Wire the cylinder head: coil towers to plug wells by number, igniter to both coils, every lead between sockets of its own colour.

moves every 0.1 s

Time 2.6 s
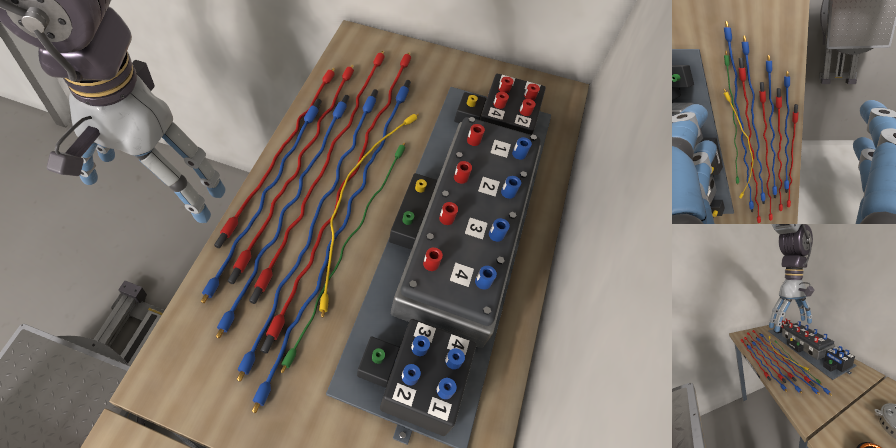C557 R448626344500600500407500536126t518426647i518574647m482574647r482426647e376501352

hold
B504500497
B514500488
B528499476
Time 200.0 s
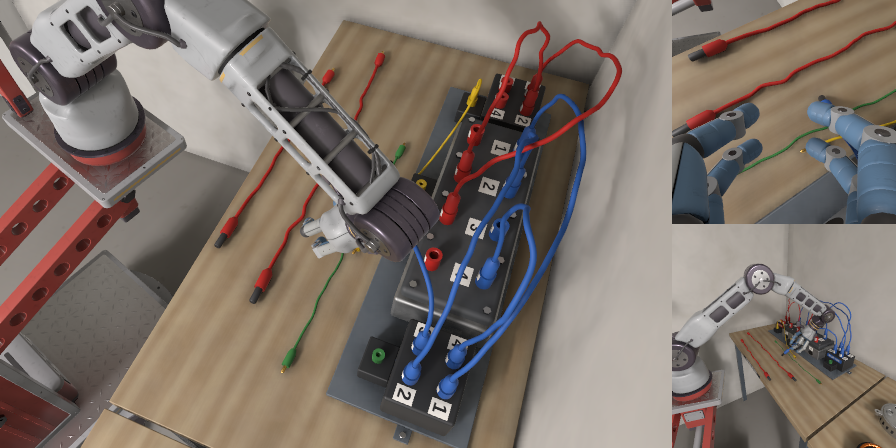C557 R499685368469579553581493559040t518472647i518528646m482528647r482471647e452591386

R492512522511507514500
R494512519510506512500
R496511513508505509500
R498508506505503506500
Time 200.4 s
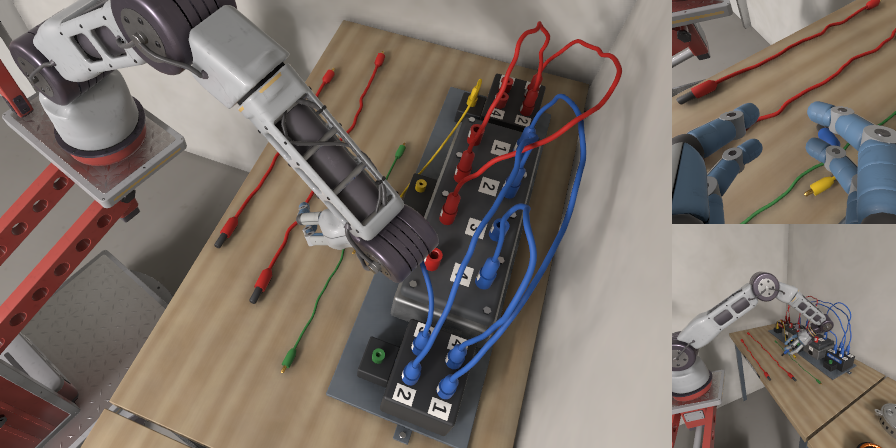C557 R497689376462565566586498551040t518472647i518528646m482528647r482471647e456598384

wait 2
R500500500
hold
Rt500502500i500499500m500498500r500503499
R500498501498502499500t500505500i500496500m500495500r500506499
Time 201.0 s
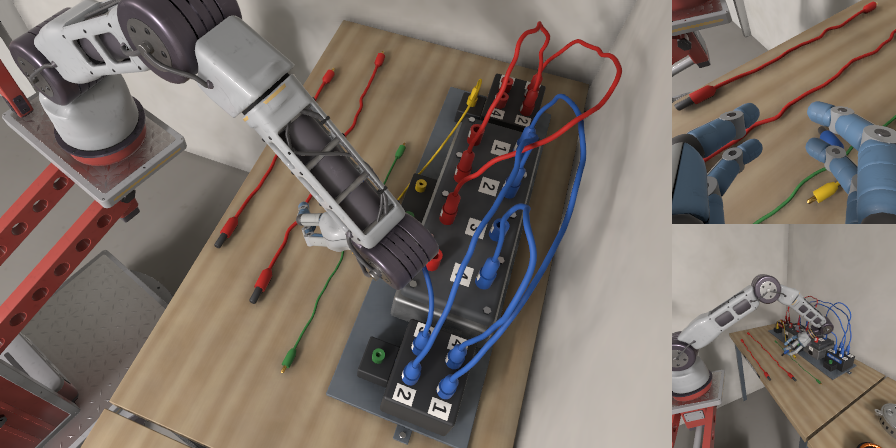C557 R497690376461563568587500550040t518472647i518528646m482528647r482472647e457600383

R500496503495503498500t500505500m500495500
R501493507490505497500t500505500i500496500m500495500r500504500
R503492511487506496500t500504500i500496500m500496500r500504500
R503492514485508495500i500496500m500497500
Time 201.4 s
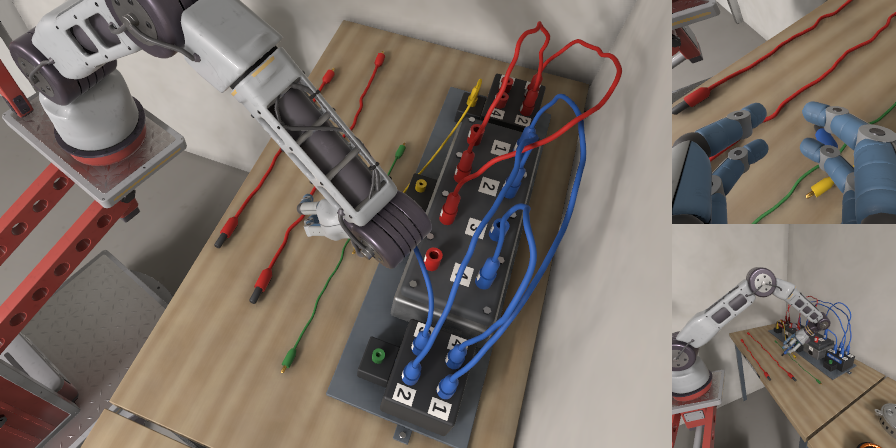C557 R498688379467572562590502545028t518478647i518523646m482522647r482477646e454592388

R504493515484508495500t500504499i500495499m500494498r500505499
R504493516483508495500t500512496i500483495m500482494r500517495
R505494516483509495500t500499500i500499500m500500501r500500501
R504495516483509495500t500496502i500503502m500505502
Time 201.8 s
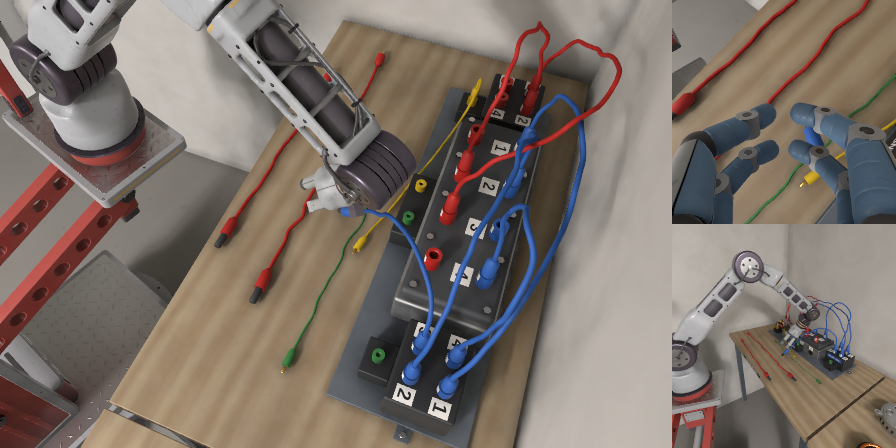C557 R500686384478586547594506533010t518486644i518513644m482511644r482488644e447579398

R505496516483509495500
R505496516483508495500t500498501
R506496516483508495500r500499500
R506498516483508495500
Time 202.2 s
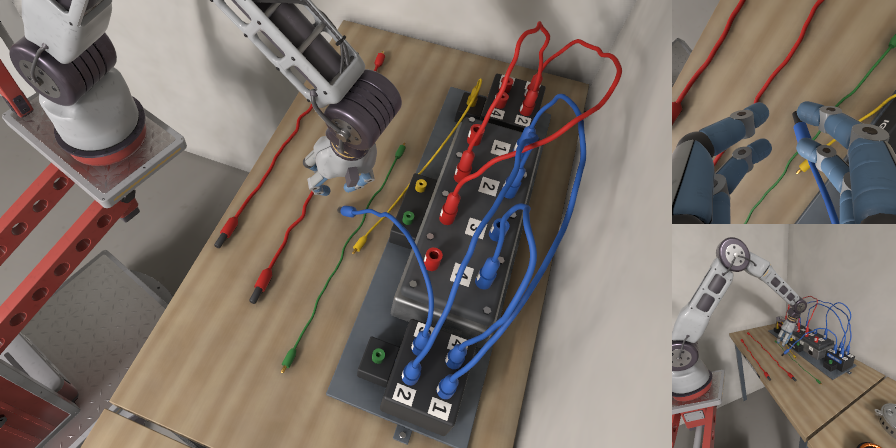C557 R502685390488596527598507520023t518480647i518519647m482519647r482480647e440571409

R506500515483508495500
R507504512484508495500
R507508508484508495500
R506512502484508495500
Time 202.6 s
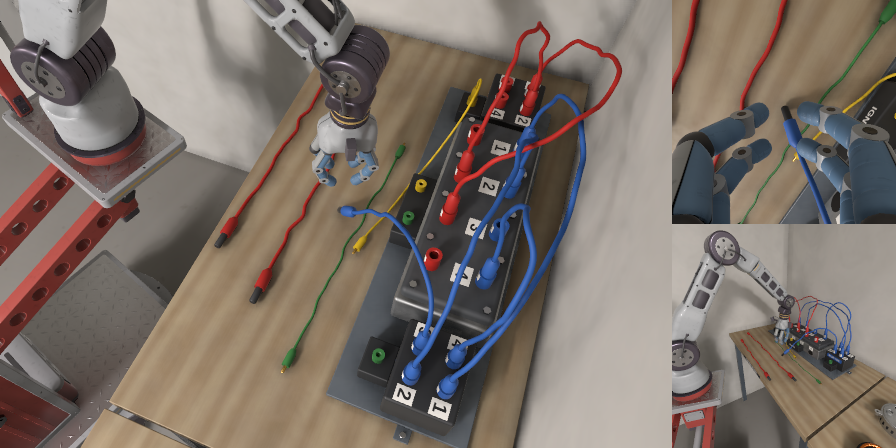C557 R506686394496600505600504507023t518480647i518519647m482520647r482480647e437566418

R503512498485508495500
R502510496488506496500
R501506497492504497500
R501503498
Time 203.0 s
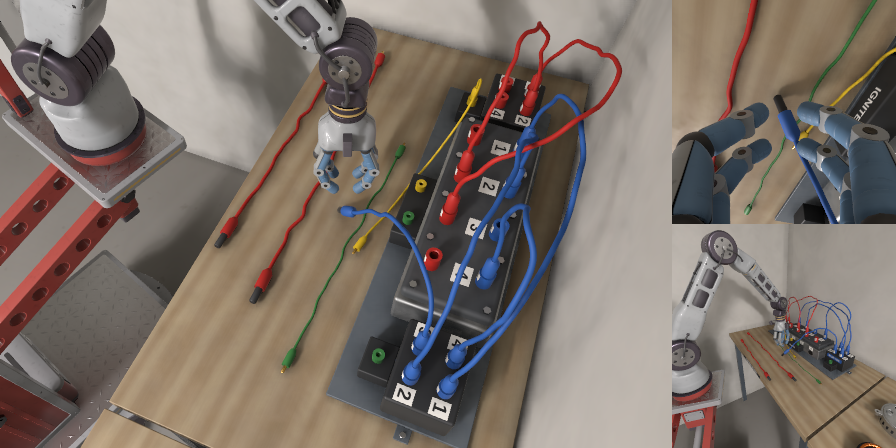C557 R507690393500599488600500499023t518480647i518520647m482520647r482480647e437566421

hold
hold
hold
R500501499501497502500t500503500i500498500m500498500r500502500
R501502497503494503500t500502499i500498499r500502499
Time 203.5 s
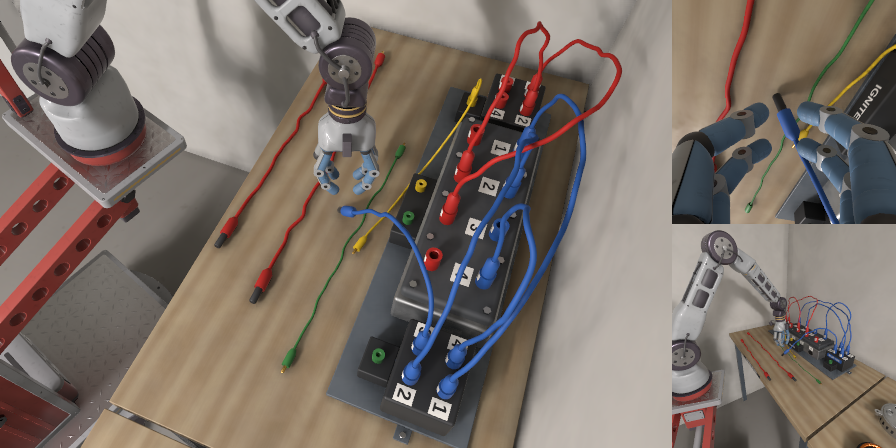C557 R507691393500599487600500499022t518481647i518519647m482519647r482480647e438566421

R503504495506490505500t500511496i500485495m500486495r500515495
R504505494508487506500t500502500i500498500m500499500r500501500
R504507493509486507500t500504499i500495498m500494498r500505498
R504506493509486508500t500497502i500505502m500504502r500496502
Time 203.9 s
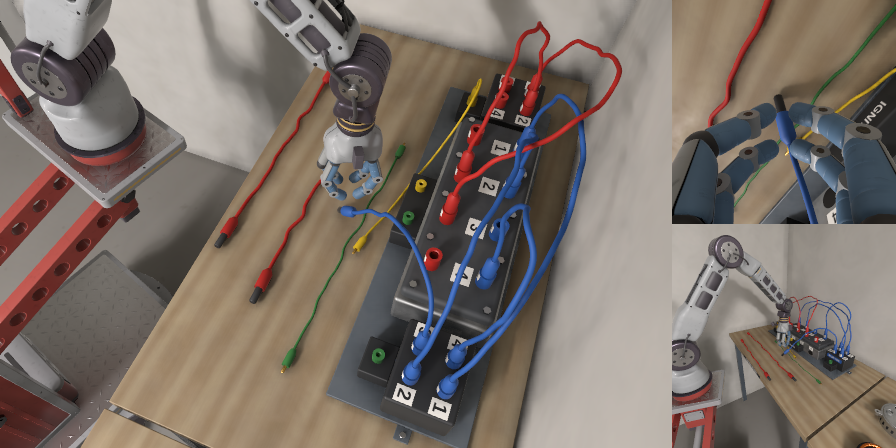C557 R508692391494600497599507516010t518486646i518513645m482513645r482487645e442570417

R503506493509485508500
R502507493508486507500r500497502
R501509492506490505500m500502501
R502510493504494503500t500499500
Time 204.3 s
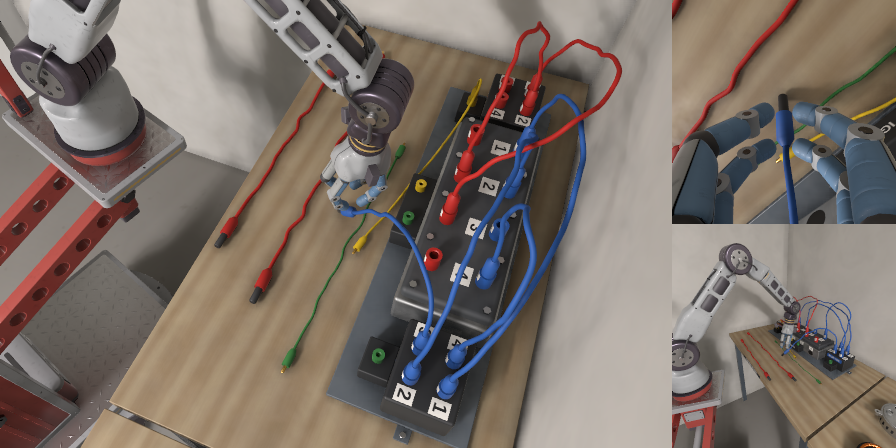C557 R508695388484599506593513534014t518485647i518516646m482515646r482484647e448575412

R502508495
R501505497500499500500
hold
hold
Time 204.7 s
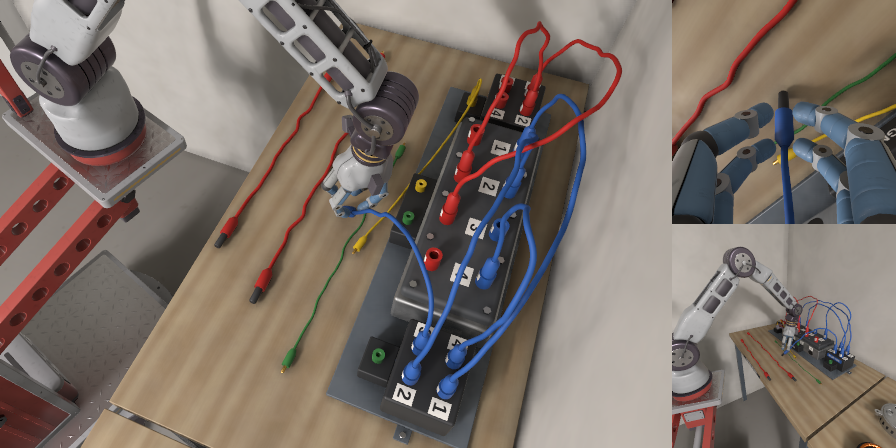C557 R509698386483598507592513537015t518484647i518516646m482516647r482484647e450577410

hold
R501501499
hold
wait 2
Rt500492500i500509500m500490499r500510499
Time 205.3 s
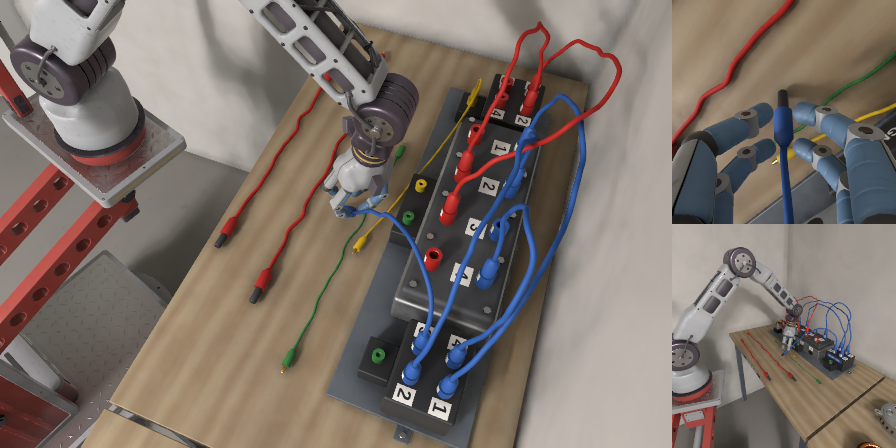C557 R509698386483598507592513537016t518484647i518516646m482516647r482484647e450577410

Rm500480491r500520491
Rm500480491r500520491
Rm500480490r500520490
Rt500499500
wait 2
R500501500
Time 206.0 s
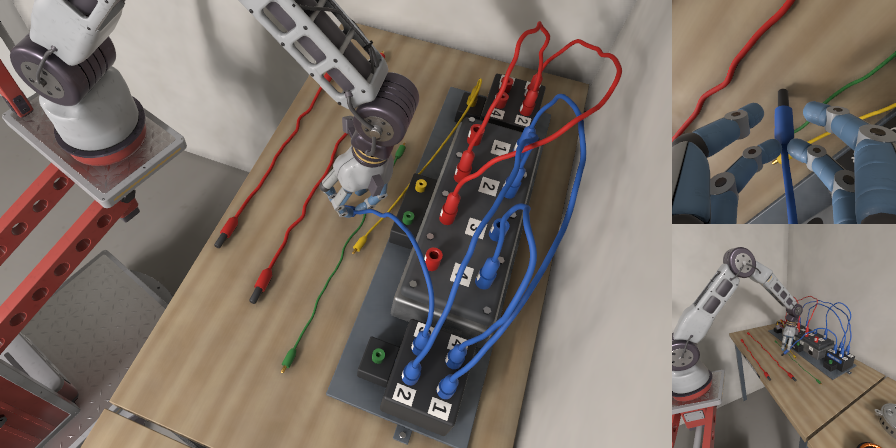C557 R509698386483598507592513537033t518476647i518525646m482510646r482490646e450577410

hold
hold
hold
R500497500
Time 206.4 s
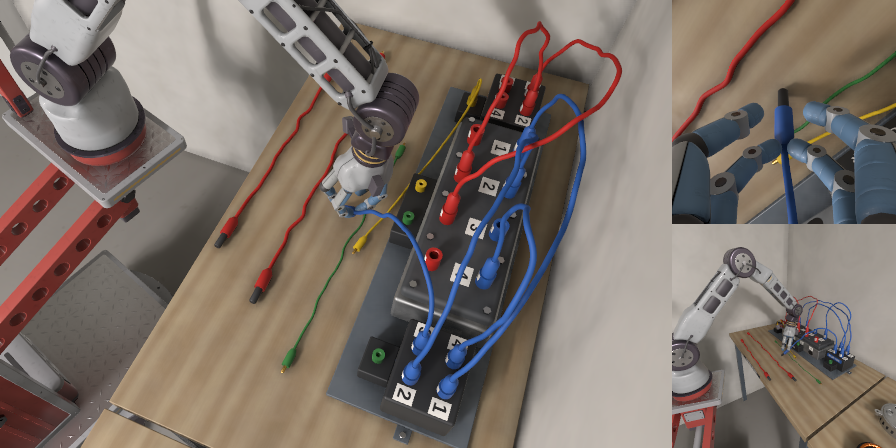C557 R509698386483598507592513537033t518476647i518525646m482510646r482490646e450577410

R499492500500499500500
R498482499500495496500
R498473499500491491500
R499467496499488487500
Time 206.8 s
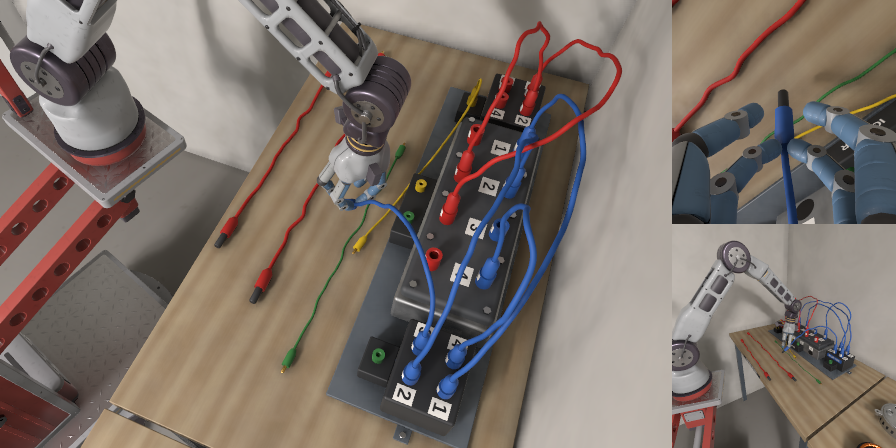C557 R509690386491599506589506544033t518476647i518525646m482510646r482490646e445573412

R503468493499486486500
R507471487499485486500
R511474483499484486500
R513476481498484487500
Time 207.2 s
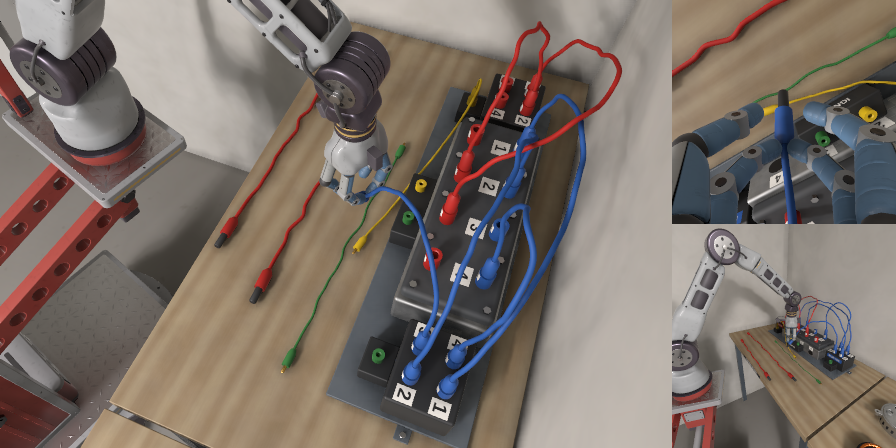C557 R512679380510599503577490563033t518476647i518525646m482510646r482490646e435566414

R515476480497484487500
R516477479497484487500
R516478479497483487500
R517478479497483488500
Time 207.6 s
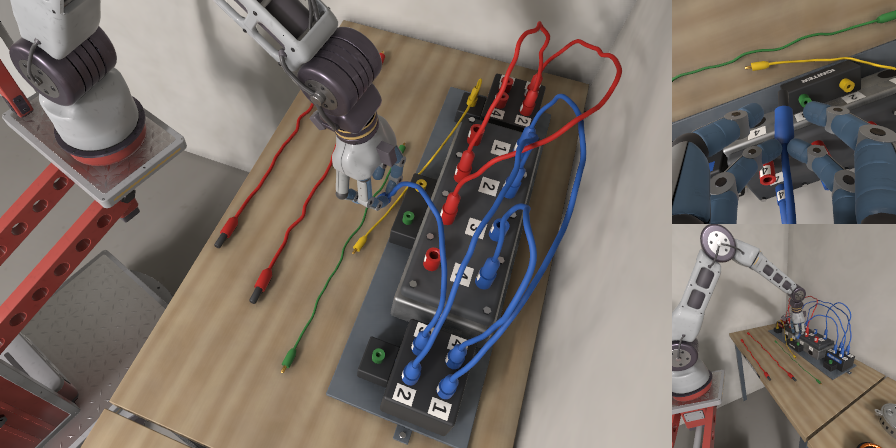C557 R519669371526596503559482579033t518476647i518525646m482510646r482490646e430564412

R517479479497483489500
R519480479497482489500
R521482480496482490500
R525483483496482490500
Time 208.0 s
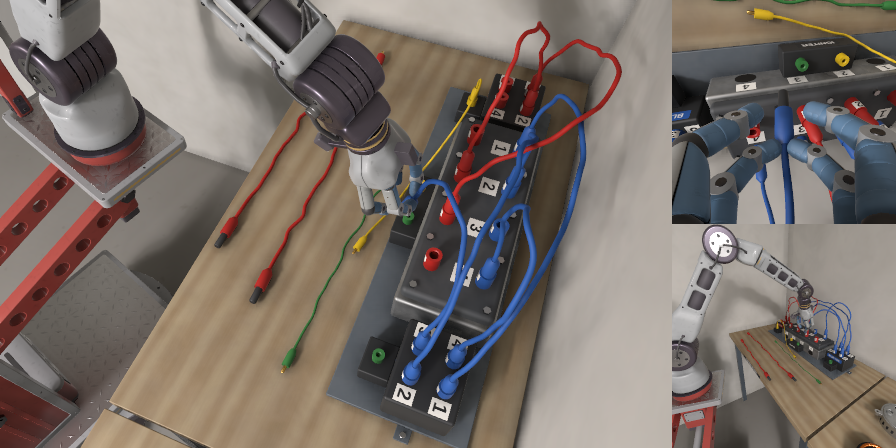C557 R527661363538592506535480592033t518476647i518525646m482510646r482490646e430565408

R528486485496482490500
R531489488495482491500
R533492491495482491500
R534496495494481492500
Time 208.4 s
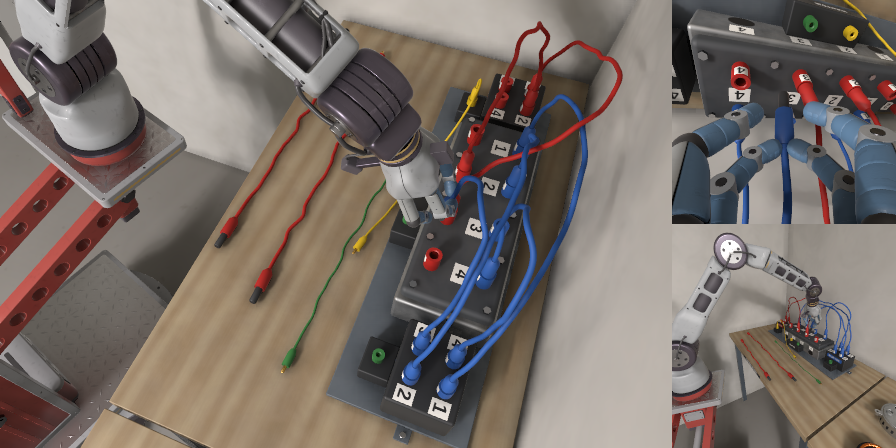C557 R540657358547587511508483598033t518476647i518525646m482510646r482490646e435570403

R535499497494481492500
R536503501494481492500
R535505503494482493500
R533507506494482494500
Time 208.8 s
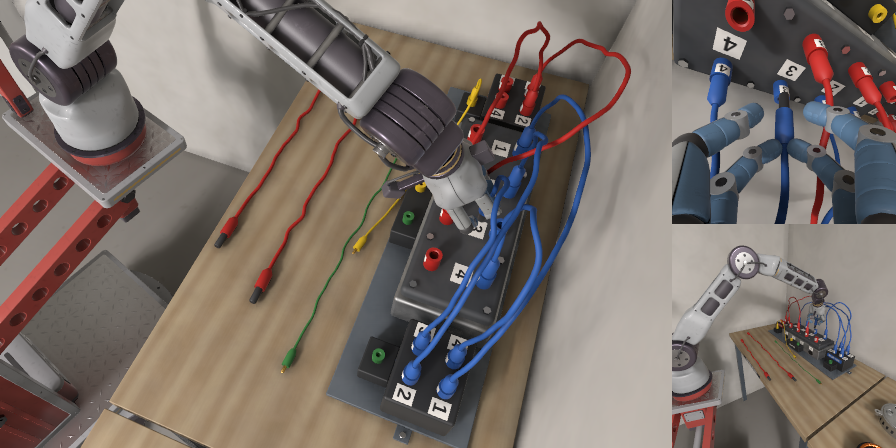C557 R554658358551584516481493598033t518476647i518525646m482510646r482490646e444577398

R531508507494483494500
R524507505495487495500
R515505504497492497500
R508502503
